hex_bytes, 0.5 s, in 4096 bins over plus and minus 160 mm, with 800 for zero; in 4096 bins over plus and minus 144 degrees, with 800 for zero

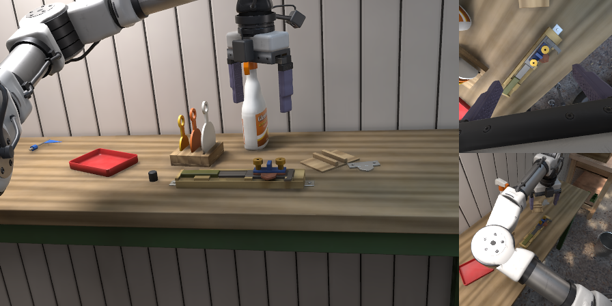R 36 238 901, 0 100 0, 66 0 -75, 110. Base. Camera 401, -3 35 94, 100 9 0

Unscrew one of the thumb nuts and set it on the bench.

86F8868407FC7FE891000800800800
